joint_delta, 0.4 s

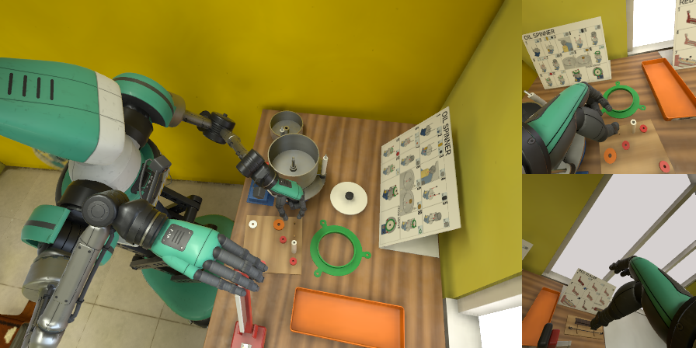R joints 133 63 -80 123 -113 93 -116, 452 -219 571, 49 -9 -87, 85 -15 50, 96, tips 15 -12 123, 21 106 124, 4 106 125, -13 107 122, -28 104 102. L joints 36 23 -37 117 17 -88 71, 510 38 196, 12 -40 -91, -96 -28 0, 13, tips 15 -27 124, 15 -67 126, 7 -43 74, -10 -41 66, -22 -40 59. Torso joints 288. Base. Camera 574 -343 1129, -18 47 -86, 97 22 -8

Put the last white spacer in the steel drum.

L483441436401419584528500t500500500i500500500m500500500r500500500l500500500 B500500500
